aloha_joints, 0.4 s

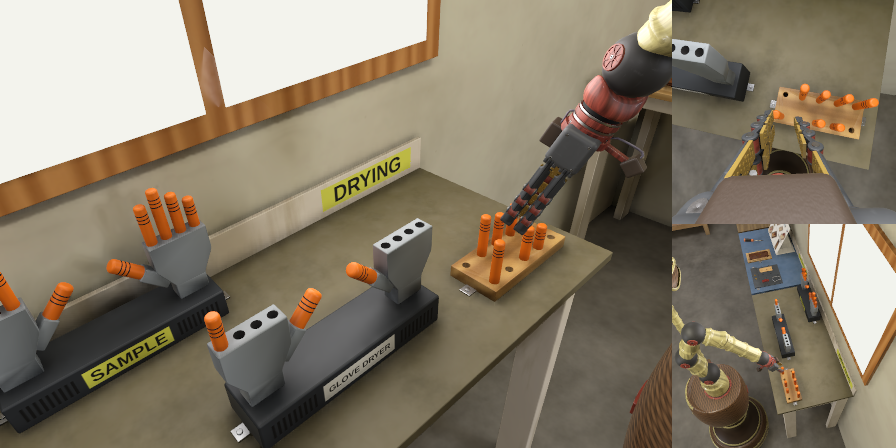R joints 12 -16 33 126 35 21 -51, 454 -28 175, 36 13 -92, 16 -98 -8, 32. Torso joints 247. Base. Camera 162 642 651, 62 -53 -57, -69 -72 -8
[0.202, -0.274, 0.570, 2.195, 0.607, 0.368, -0.889, 0.25, 0.247, 0.000, 0.000, 0.000]

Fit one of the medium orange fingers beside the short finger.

[0.349, -0.310, 0.847, 2.053, 0.812, 0.269, -1.252, 0.25, 0.247, 0.000, 0.000, 0.000]
